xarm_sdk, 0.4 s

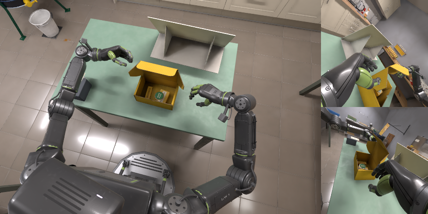R 489 -229 148, -5 40 -91, 52 79 32, 28, tips 15 26 124, 21 69 125, 4 69 125, -13 69 121, -28 71 110. L 608 134 182, -41 -90 -12, -91 40 7, 28, tips 15 -25 125, 21 -68 126, 4 -68 125, -13 -69 121, -27 -71 109. Base. Camera 165 -174 909, 32 12 -94, 24 -97 -4
right.set_servo_cartesian([488.8, -228.7, 147.8, 160.8, -14.5, 151.9])
right.set_gripper_position(247)
right.move_thumb(15.1, 26.1, 124.2)
right.move_index(21.3, 68.6, 125.2)
right.move_middle(3.6, 69.3, 125.1)
right.move_ring(-12.6, 68.9, 121.3)
right.move_little(-27.6, 70.6, 109.6)
left.set_servo_cartesian([607.6, 134.2, 181.7, 151.2, -81.8, -85.4])
left.set_gripper_position(249)
left.move_thumb(14.8, -25.1, 124.6)
left.move_index(20.6, -68.4, 125.8)
left.move_middle(3.9, -68.1, 125.3)
left.move_ring(-12.7, -68.7, 121.3)
left.move_little(-27.2, -70.8, 109.4)
base.move(0.0, 0.0, 0.0)

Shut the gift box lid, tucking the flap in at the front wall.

right.set_servo_cartesian([552.6, -230.5, 170.3, 159.4, -52.8, 138.4])
right.set_gripper_position(249)
right.move_thumb(15.3, 25.2, 124.1)
right.move_index(20.7, 68.1, 125.2)
right.move_middle(3.7, 67.9, 125.1)
right.move_ring(-12.6, 68.7, 121.3)
right.move_little(-27.6, 70.4, 109.6)
left.set_servo_cartesian([608.1, 134.8, 181.2, 151.0, -81.9, -85.1])
left.set_gripper_position(242)
left.move_thumb(14.9, -24.9, 124.3)
left.move_middle(3.8, -68.0, 125.3)
left.move_little(-27.2, -70.9, 109.4)
base.move(-0.2, 0.0, 0.0)
